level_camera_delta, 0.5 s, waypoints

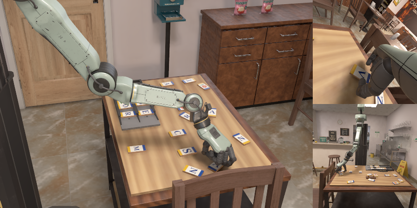R 249 906 1048, 1 100 -1, 73 -2 -68, 31, tips 21 21 131, 21 91 132, 8 52 90, -14 48 79. Base. Camera 944, 1 52 85, 100 -1 0

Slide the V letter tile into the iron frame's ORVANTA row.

R501532500500501500501t500500500i500501500m500500499r500500499
